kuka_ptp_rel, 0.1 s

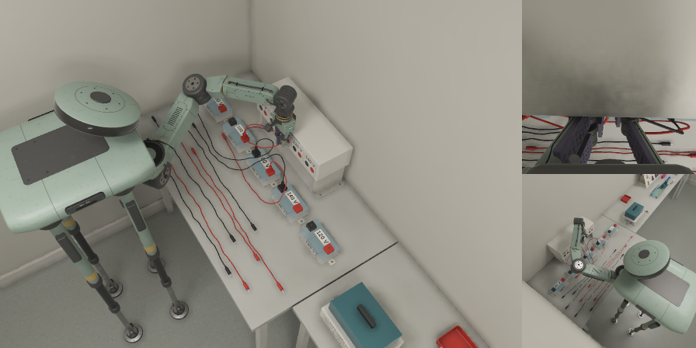R joints -36 110 79 89 -110 -101 -58, 738 -103 169, -1 0 -100, 3 -100 0, 10. Torso joints 588. Base. Camera 52 -1091 1669, 29 49 -82, 86 -51 0

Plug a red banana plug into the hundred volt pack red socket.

PTP_REL {A1 0.14, A2 -0.01, A3 0.05, A4 -0.28, A5 -0.08, A6 -0.17, A7 0.15}
GRIP(0.0)
